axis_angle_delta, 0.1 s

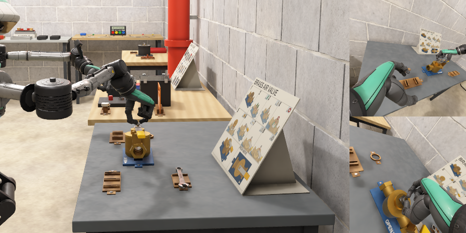R 562 -94 112, -1 4 -100, 93 36 1, 2, tips 18 34 107, 19 56 108, 7 45 63, -10 42 56, -22 42 51. L 478 309 173, -20 -78 -59, -97 25 1, 67, tips 15 -6 124, 23 -87 125, 6 -88 125, -10 -41 66, -21 -39 59. Base. Camera 198 -1937 534, 25 95 -20, 97 -25 0

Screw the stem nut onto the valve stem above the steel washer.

right position: 0.0 -0.1 -0.2; rotation: 0.00 0.00 -1.00 27.0; gripper: 0.0; thumb: 0.1 0.5 -0.2; index: 0.1 -0.4 -0.3; middle: 0.0 -0.1 0.1; ring: 0.0 0.0 0.0; little: 0.0 0.0 0.0
left position: 0.1 0.0 0.0; thumb: 0.0 0.0 0.0; index: 0.0 0.0 0.0; middle: 0.0 0.0 0.0; ring: 0.0 0.0 -0.1; little: 0.0 0.0 -0.1
base: 0.0 0.0 0.0
